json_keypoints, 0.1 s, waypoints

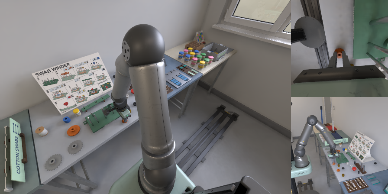R 398 -55 21, 0 0 -100, 100 0 0, 16. Base. Camera -6 99 675, 53 -43 -73, -64 -77 0
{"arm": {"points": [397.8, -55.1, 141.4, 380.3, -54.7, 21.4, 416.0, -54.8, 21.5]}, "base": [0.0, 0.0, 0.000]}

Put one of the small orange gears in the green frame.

{"arm": {"points": [399.0, -53.5, 145.9, 384.7, -53.2, 25.9, 414.2, -53.2, 26.0]}, "base": [-0.1, 0.3, 0.000]}
